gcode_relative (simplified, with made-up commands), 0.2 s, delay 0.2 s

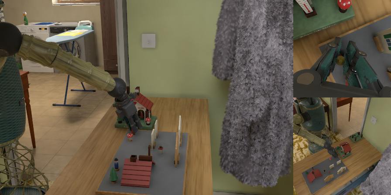R 804 -201 850, 30 28 -91, 67 -74 0, 15. Camera 901 -1570 1469, -3 94 -33, 100 2 -2

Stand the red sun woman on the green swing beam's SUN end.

G91 G1 X0.2 Y0.0 Z15.4 A0.0 B0.0 C0.0 S9.4
